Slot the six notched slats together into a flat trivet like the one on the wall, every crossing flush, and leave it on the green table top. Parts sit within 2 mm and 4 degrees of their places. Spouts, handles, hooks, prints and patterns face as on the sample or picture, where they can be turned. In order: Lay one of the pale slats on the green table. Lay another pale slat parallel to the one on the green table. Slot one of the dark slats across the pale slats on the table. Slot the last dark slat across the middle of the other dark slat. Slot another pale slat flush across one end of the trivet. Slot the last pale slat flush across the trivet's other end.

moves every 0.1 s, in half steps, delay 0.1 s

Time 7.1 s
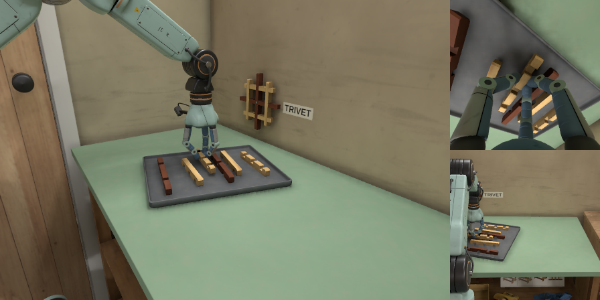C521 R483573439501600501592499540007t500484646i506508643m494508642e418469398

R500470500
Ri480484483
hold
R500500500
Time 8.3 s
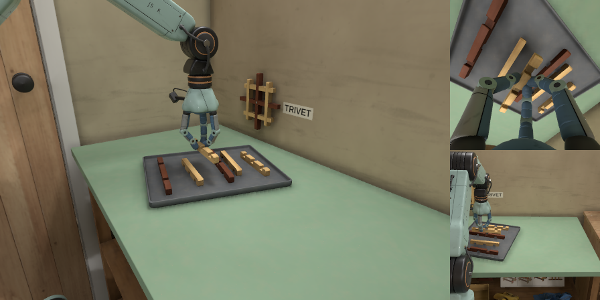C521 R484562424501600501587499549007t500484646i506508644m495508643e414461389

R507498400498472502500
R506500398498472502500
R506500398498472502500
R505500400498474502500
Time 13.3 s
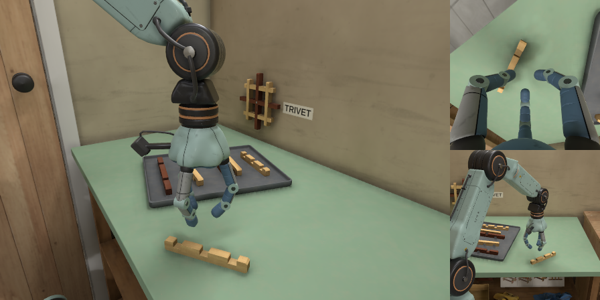C521 R490565353500600496543504590036t500473646i523514647m478513646e417457364

R542498593502528500500
R541500591502530500500
R541502591502528498500
R540502593502528498500
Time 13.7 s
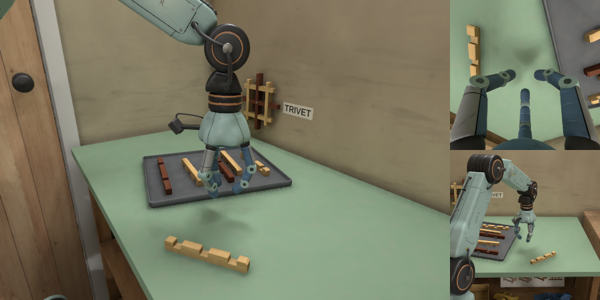C521 R500564373498600497560503580036t500473646i523514647m478513646e422462371

R538500593504528499500
R540500593504530499500
R541500591502530498500
R541502591502528498500
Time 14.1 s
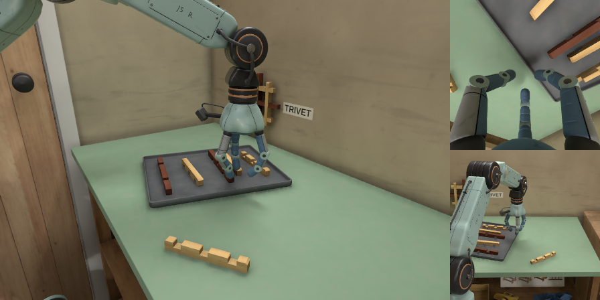C521 R509564393499600499576502565036t500473646i523514647m478513646e428471378

R541502591502528498500
R541506591502528498500
R539512589502526498500
R535516576502520498500
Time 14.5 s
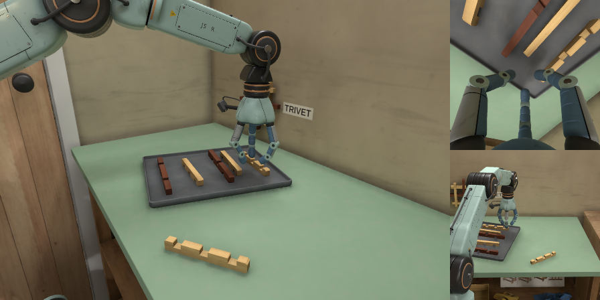C521 R518565413499600500588501547036t500473646i523514647m478513646e436485386

R529518563500512498500
R523516548500506498500
R517514537
R509508518
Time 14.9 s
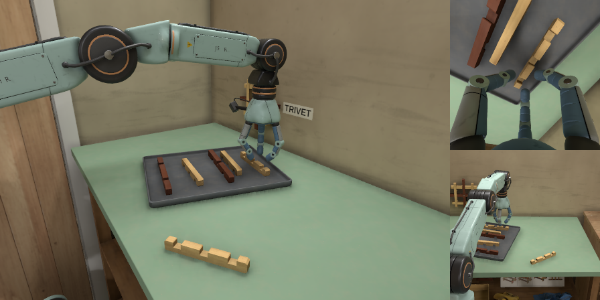C521 R523568425500600500592500539036t500473646i523514647m478513646e442506393

hold
hold
hold
hold
hold
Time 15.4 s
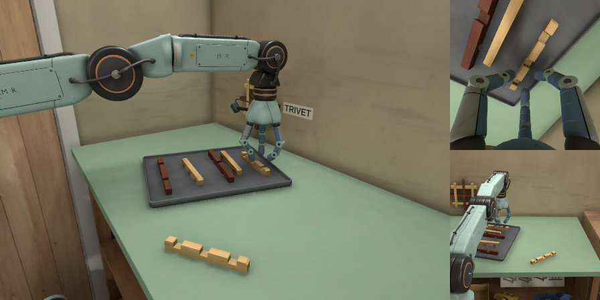C521 R524569427500600501592500540036t500473646i523514647m478513646e444514394

R500514500
R500528500500500498500
R500530500
R500524500
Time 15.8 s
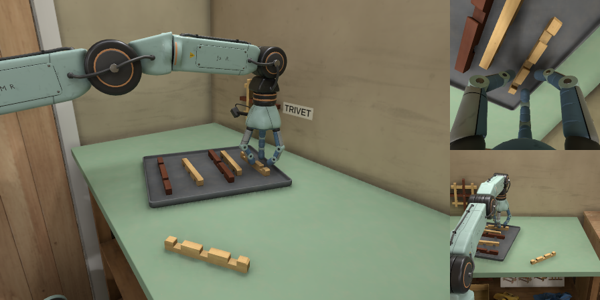C521 R524573427501600501592499540036t500473646i523514647m478513646e443512394

R500516500
hold
hold
Rt500505500i496497500m503498500
hold
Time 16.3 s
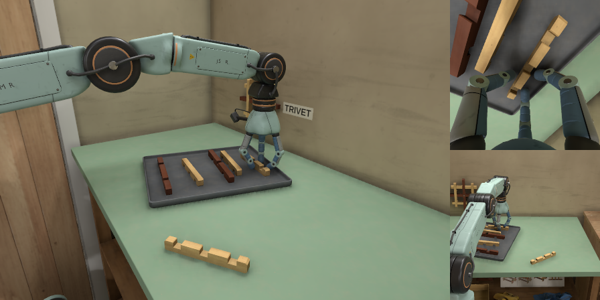C521 R524576427501600501592499540036t500473646i523514647m478513646e443510394

Rt500505500i496497500
Rt500505500i496497500m503498500
Rt500505500i496498500m503498500
Rt500505500i495498500m503498500
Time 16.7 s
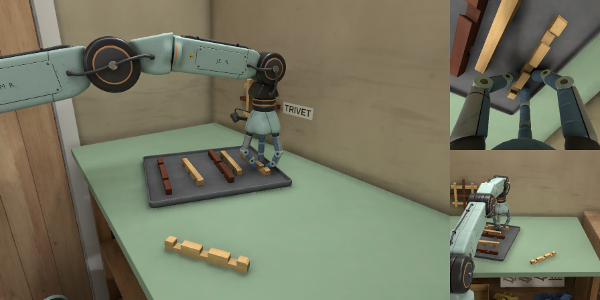C521 R524576427501600501592499540026t500479646i518510647m481511646e443510394

Rt500505500i495498500m503498500
Rt500501500i499499500m499500500
Rt500508496i489493494m511494495
Rt500517491i479487486m521488487
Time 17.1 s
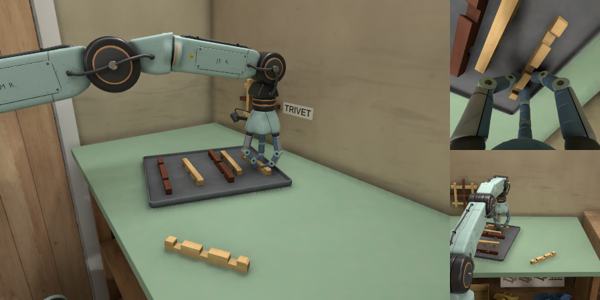C521 R524576427501600501592499540021t500483647i515510647m483510647e443510394

R500498500t500523486i473483479m527484480
R500486500i478484482m520485485
R500472500t500525485i485483487m513486490
R500464500t500523487i486482488m512485491
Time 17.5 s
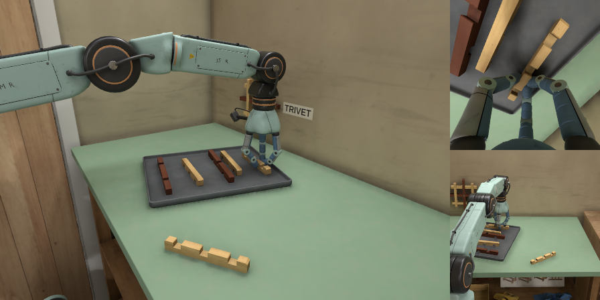C521 R524574427501600501592499540008t500484646i505508643m494508641e443510394

R500464500m511484491
R500476500i487481487m511483490
hold
hold
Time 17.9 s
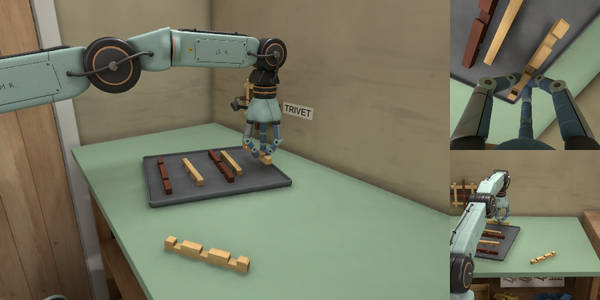C521 R524568427501600501592499540007t500484646i505508643m494508642e443511394

Rt500524486i488481487m510483490
R500498498
R498482488500498500500
R492466471500494500500t500525485i489480487m509483490
R486468445500484502500i490480488m508483491
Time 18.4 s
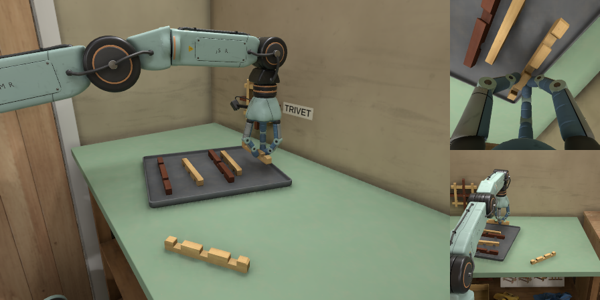C521 R524566426501600501592499540007t500484646i506507643m494507642e443508393

R480486422500472502500
R477496412500468502500
R477496412500466502500i491479488m507483491
R479500414500466502500t500526484m506483492
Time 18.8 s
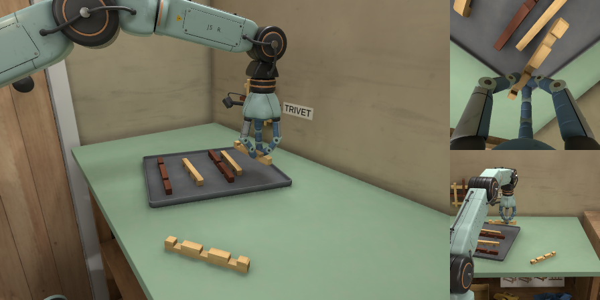C521 R520562411500600501583500556007t500484646i506507643m494507642e437488386

R479500414498466502500
R479500412498466502500i492479489m505483493
R479498412498466502500
R479500412498466502500i493478489m504482493
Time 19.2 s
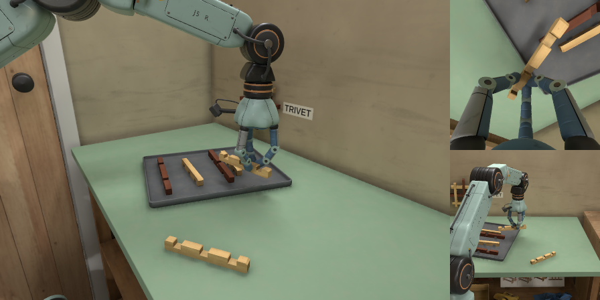C521 R515562392499600500566501575007t500483646i506507643m493507643e433477378

R477500413498466502500
R479504414498466502500
R480512418498470502500t500527483i494479490m503482493
R485532439498480502500
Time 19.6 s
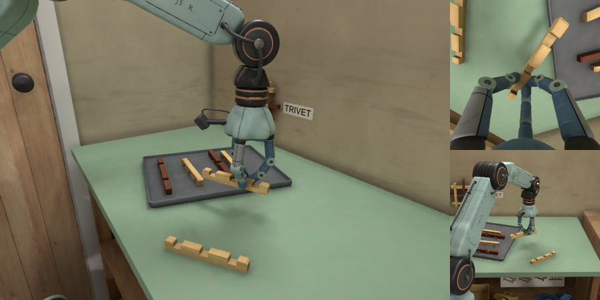C521 R510562373499600498545502589007t500483646i506507643m493507643e430470371

R490550460498490500500
R495550481500496500500
R497538491
R500522498
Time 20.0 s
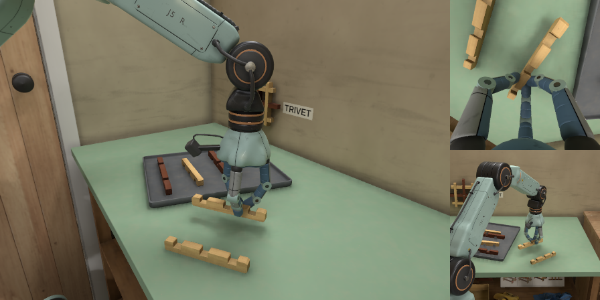C521 R507571363498600498535503593007t500483646i506507644m493507643e431470367

R500506500
hold
hold
R500504502500500498500
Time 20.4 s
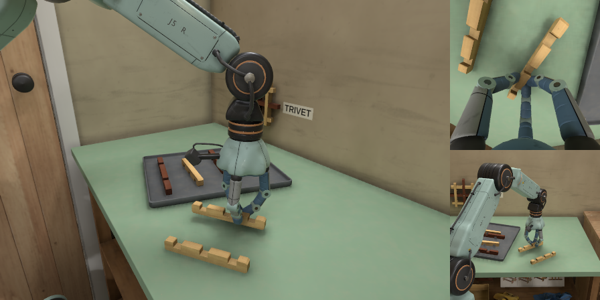C521 R507574363498600498535503593007t500483646i506507644m493506643e431471367

R500510502
R500510502500500498500
R500510500
R500510500t500528482
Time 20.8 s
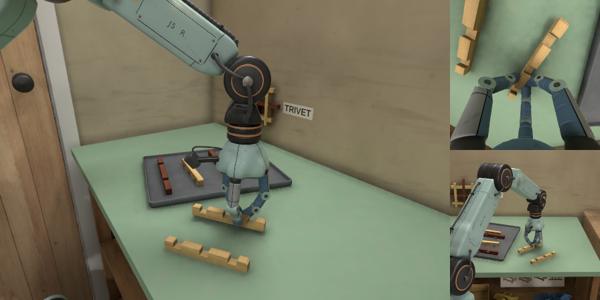C521 R507575363499600498535502593007t500483646i506507644m493506643e431472367

R500510500
hold
R500502500
hold
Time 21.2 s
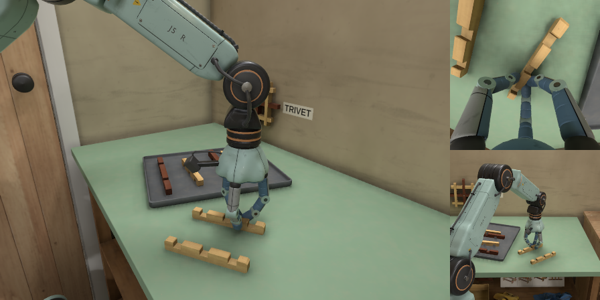C521 R507577363500600498535502593007t500483646i506507644m493507643e432472367

hold
Rt500515492i496491496m503493497
Rt500500501i499500500m501500500
Rt500498500i502501500m498501500
Rt500496500i504502500m496502500
